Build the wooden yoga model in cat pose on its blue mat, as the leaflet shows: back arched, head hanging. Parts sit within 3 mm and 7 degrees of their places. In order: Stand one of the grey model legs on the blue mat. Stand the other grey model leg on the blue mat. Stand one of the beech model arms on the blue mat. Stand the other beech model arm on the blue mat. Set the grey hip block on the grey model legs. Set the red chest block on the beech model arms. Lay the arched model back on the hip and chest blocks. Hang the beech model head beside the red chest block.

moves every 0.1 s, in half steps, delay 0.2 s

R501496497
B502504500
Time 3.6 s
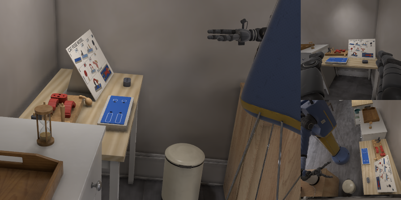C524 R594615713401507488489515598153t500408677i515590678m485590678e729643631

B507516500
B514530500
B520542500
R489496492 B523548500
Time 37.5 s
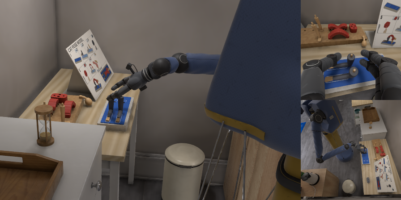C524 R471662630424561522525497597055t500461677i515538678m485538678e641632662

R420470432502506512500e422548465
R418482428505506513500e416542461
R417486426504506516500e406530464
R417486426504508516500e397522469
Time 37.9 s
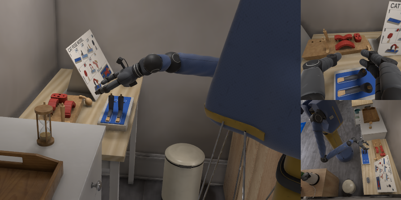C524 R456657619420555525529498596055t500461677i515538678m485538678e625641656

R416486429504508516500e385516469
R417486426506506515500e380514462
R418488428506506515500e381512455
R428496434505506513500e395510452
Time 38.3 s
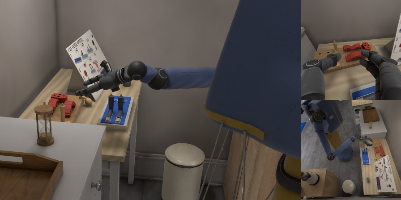C524 R439655605416546530533499594055t500461677i515538678m485538678e602645649

R450520454503506510500e434512458
R472536474e470514470
R492538489e498512483
R500526496e504508491
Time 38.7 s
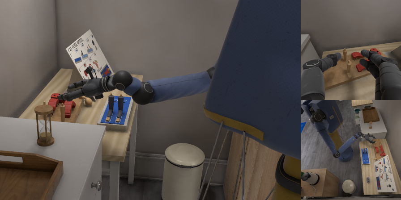C524 R427658595415540533536500593055t500461677i515538678m485538678e587647641

R501512497
hold
hold
hold
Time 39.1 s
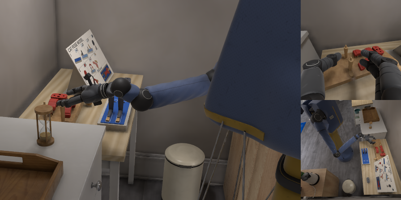C524 R427662595414540533536500593055t500461677i515538678m485538678e587648639

hold
hold
R504498498
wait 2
R501496497
hold
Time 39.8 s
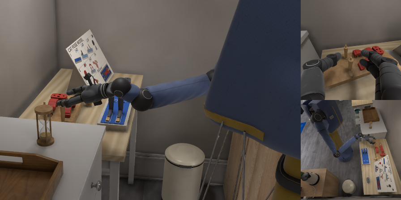C524 R427661595415540533536500593055t500461677i515538678m485538678e587648639

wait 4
R497514499t500506500i500495500m500495501
R492530502498500501500
R491538505t500506500i500495500m500495500e509506495
R491540505t500506500i500495500m500494500e507504496
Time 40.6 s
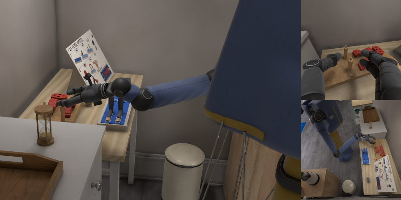C524 R427664595415540533536500593050t500464677i515536678m485536678e588649639

R492536502499500498500t500506500i500495500m500494500e506504494
R493530499t500506500i500495500m500494500e505506493
R495524498t500506500i500495500m500494500e503504496
R497520499t500506500i500495500m500494500
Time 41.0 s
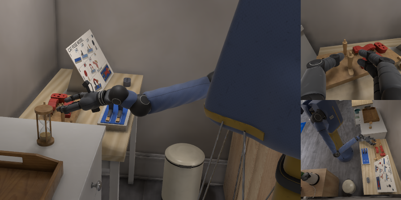C524 R425672596415540533537501593036t500471677i515530678m485529679e589650637

R497510499t500506500i500495500m500494500
R499502498t500506500i500495500m500494500
Rt500506500i500495500m500494500
Rt500506500i500495500m500494500
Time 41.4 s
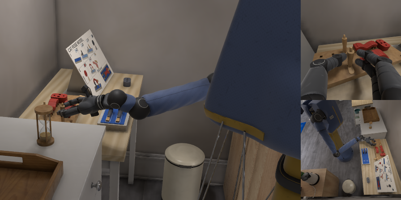C524 R424676597415541533537501593023t500478677i515524678m485522678e589651637

Rt500506500i500495500m500494500
Rt500502499i500499499m500498499
Rt500506497i500496498m500495498
Rt500510495i500492497m500492496
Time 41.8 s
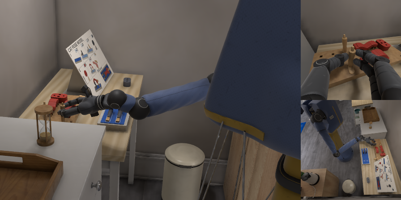C524 R424676597415541533536501593015t500483678i515521679m485517679e589651637

Rt500513495i500490497m500490496
Rt500512495
R501494497
R501484497
R501472497
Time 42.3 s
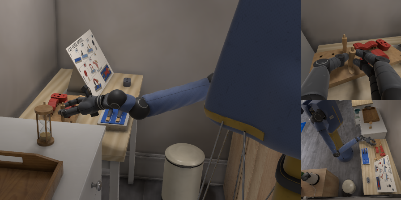C524 R424676597415541533536501593013t500484677i515520678m485517678e589651637

R503458501500492500500e512484527
R507454510500482500500e535474549
R522466533501474502500e571462573
R539482552501466502500e596450589
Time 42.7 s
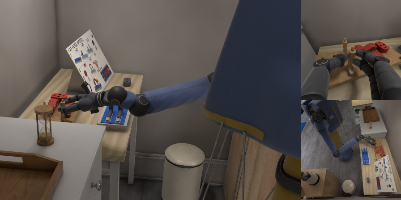C524 R424669597414540530533501594013t500484676i515520678m485517678e592648642

R548492563500462500500e603434599
R549492567497460499500e594422599
R548494565497460499500e583414591
R548494565499458498500e572412584
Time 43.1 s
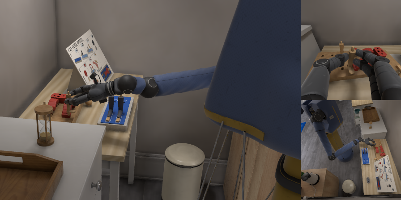C524 R431666608409540510511500599013t500484676i515520678m485517678e610636659

R547492566500458500500e563412575
R547494566499460498500e555416564
R548492567499460498500e545420555
R548492567499460498500e536426546
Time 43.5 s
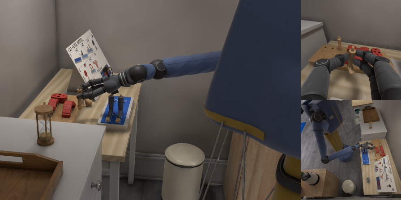C524 R441665620409539485484500599013t500484676i515520678m485517678e623620674

R547492566500460500500e526432540
R544490565500460500500
R546492568499460498500
R545492567499462498500
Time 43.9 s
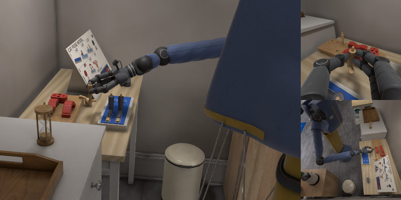C524 R451664634416539461458500591013t500484676i515520678m485517678e629606682

R544492565500462500500
R544492565502460499500
R544492565502460499500e455442526
R543492563499462498500e441440525
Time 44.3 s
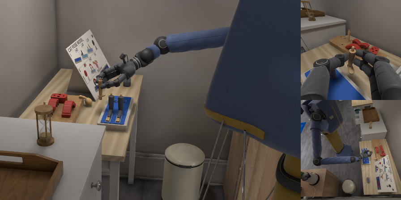C524 R460663647429539441436500577013t500484676i515520678m485517678e627596687

R539500556499462498500
R533506548501462497500
R519520531502466499500
R505530513502472499500
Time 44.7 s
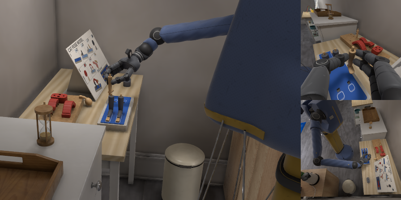C524 R469663660447539424418500557013t500484676i515520678m485517678e615585691

R501532502501480497500
R500522500502486499500
R501510497502492499500
hold
